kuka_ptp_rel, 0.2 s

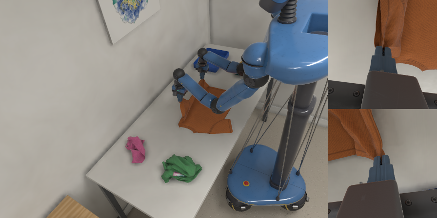R joints 2 28 79 0 -103 -92, 613 -233 884, 7 0 -100, 100 0 7, 2. L joints -10 29 90 -1 -113 -80, 597 124 948, 10 -1 -100, -100 0 -10, 2. Torso joints 687. Base. Camera -176 1172 2086, 49 -55 -68, -82 -54 -16

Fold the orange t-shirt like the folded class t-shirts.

R: PTP_REL {A1 0.18, A2 -2.97, A3 5.13, A4 0.09, A5 2.68, A6 -0.17}
R: GRIP(0.0)
L: PTP_REL {A1 -0.40, A2 -2.75, A3 6.38, A4 -1.25, A5 2.79, A6 -0.15}
L: GRIP(0.5)
